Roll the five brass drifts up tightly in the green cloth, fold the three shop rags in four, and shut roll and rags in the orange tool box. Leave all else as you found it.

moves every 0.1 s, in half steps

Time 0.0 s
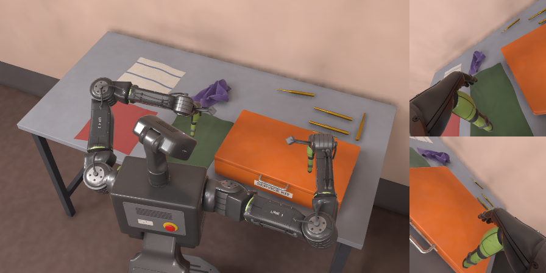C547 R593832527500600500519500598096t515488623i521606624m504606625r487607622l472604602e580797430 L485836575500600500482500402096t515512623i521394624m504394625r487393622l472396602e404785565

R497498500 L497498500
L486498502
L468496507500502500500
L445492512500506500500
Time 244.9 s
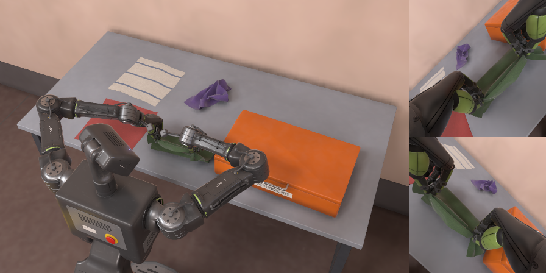C547 R482864566496600500520500598000t513540624i520550625m504546623r487547622l473549609e537803493 L443864584505600495435500424000t514462624i523449625m505450625r488453622l472451609e348809568

R514466525 L512466525
R515468528e493482503 L512468525
R514472529 L512472528
R515474530 L514474529e518484503
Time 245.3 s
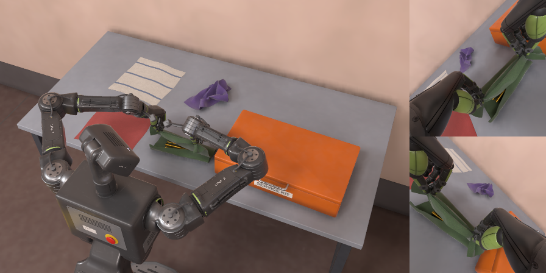C547 R485858572496600500520500598000t513540624i520550625m504546623r487547622l473549609e536799493 L446858591505600495435500424000t514462624i523449625m505450625r488453622l472451609e350807568

R516476533 L516478533
R517480534 L516480536
R515484530 L514484532
R513486526 L513488526
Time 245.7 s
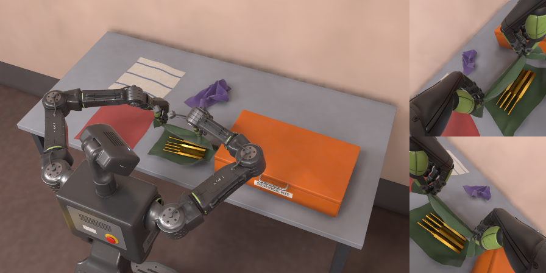C547 R489854580496600500520500598000t513540624i520550625m504546623r487547622l473549609e534799496 L450854598505600495435499424000t514462624i523449625m505450625r488453622l472451609e355805569

R511490520 L509492521
R508494513 L505494513
R504496505 L503494507
hold
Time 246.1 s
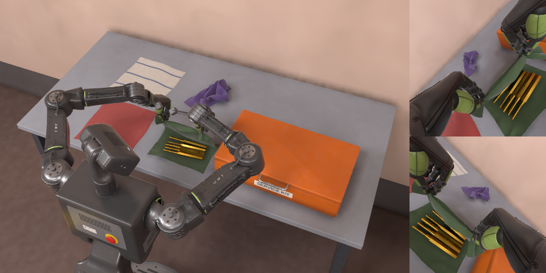C547 R490853583496600500520500598000t513540624i520550625m504546623r487547622l473549609e533799497 L451853601505600495435500424000t514462624i523449625m505450625r488453622l472451609e357805569

hold
hold
R501498498
B505500500
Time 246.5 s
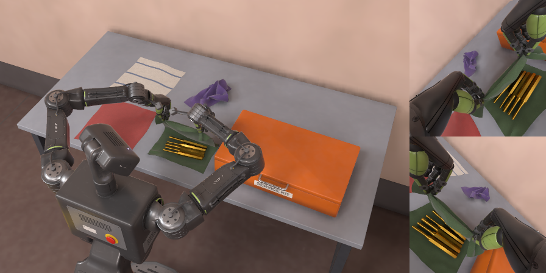C547 R490853583496600501520500598000t513540624i520550625m504546623r487547622l473549609e533799497 L451853601505600495435500424000t514462624i523449625m505450625r488453622l472451609e357805569

B516500500
B528500500
B534500500
B532500500
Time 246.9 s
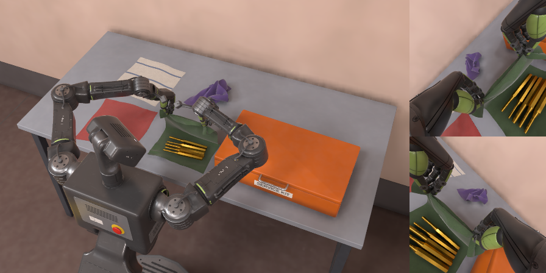C547 R495854594496600500520500598000t513540624i520550625m504546623r487547622l473549609e537799506 L456854612505600495435500424000t514462624i523449625m505450625r488453622l472451609e361805579

B522500500
L495492489
hold
hold
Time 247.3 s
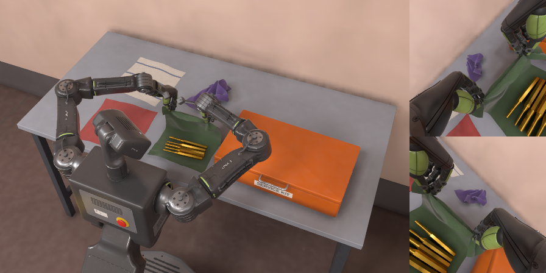C547 R496853596497600501520500598000t513540624i520550625m504546623r487547622l473549609e540798511 L457853615506600496435500424000t514462624i523449625m505450625r488453622l472451609e362804584

hold
hold
hold
hold
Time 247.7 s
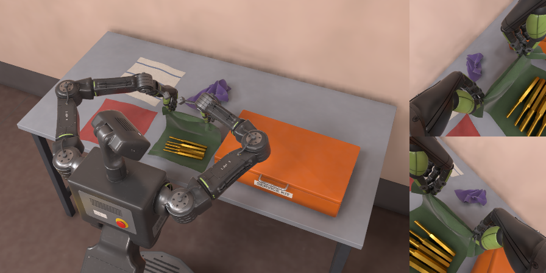C547 R497854597496600500520500598000t513540624i520550625m504546623r487547622l473549609e539799511 L457854616505600495435499424000t514462624i523449625m505450625r488453622l472451609e363805584

hold
hold
hold
hold
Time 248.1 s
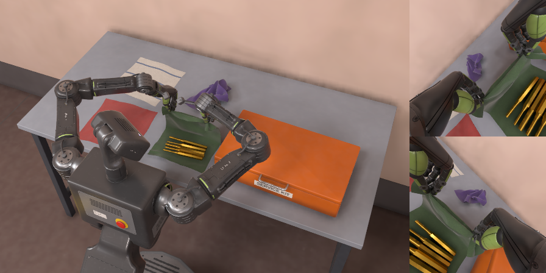C547 R496853597496600501520500598000t513540624i520550625m504546623r487547622l473549609e539799511 L457853615505600495435500424000t514462624i523449625m505450625r488453622l472451609e363805584

R503502507 L504502508
R507504515 L507504515
R511506522 L511506522
R515510528 L513510526
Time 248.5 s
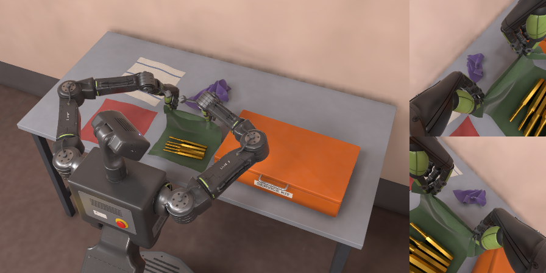C547 R498854600496600500520500598000t513540624i520550625m504546623r487547622l473549609e538800513 L458854618505600495435500424000t514462624i523449625m505450625r488453622l472451609e365806584

R516512529 L514514529
R515514528 L514514529
R513514526 L515514528
R513516526 L513516526
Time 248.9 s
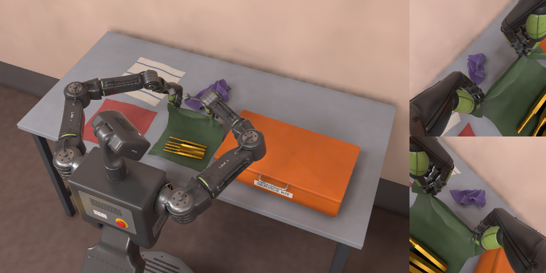C547 R502858607496600500520500598000t513540624i520550625m504546623r487547622l473549609e536803516 L462858626505600495435499424000t514462624i523449625m505450625r488453622l472451609e370808585

R513518526 L512518525
R512518525 L512518525
R511518522 L511520522
R511522522 L511522522503500500500
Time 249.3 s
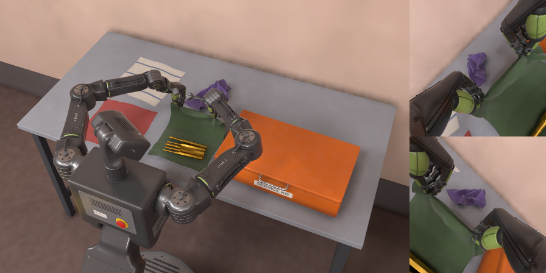C547 R504863613496600500520501598000t513540624i520550625m504546623r487547622l473549609e534807519 L465863632505600495435499424000t514462624i523449625m505450625r488453622l472451609e375811586

R511524522e485516518 L509526521
R511528520e485512514 L509528521
R509528519e485516514 L508528520e528514502
R509528519 L509530519
